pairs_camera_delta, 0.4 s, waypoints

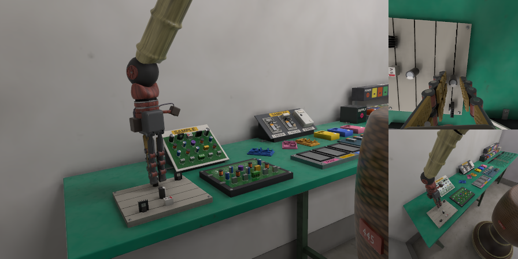R -110 122 752, 8 98 20, -54 -12 83, 26. Base. Camera 1111, -7 -98 -20

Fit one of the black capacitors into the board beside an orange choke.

position x=+0 y=+6 z=+1 rotation rx=+0.0 ry=-0.1 rz=+0.1 | base forward=+1 left=+0 turn_left=+0.0
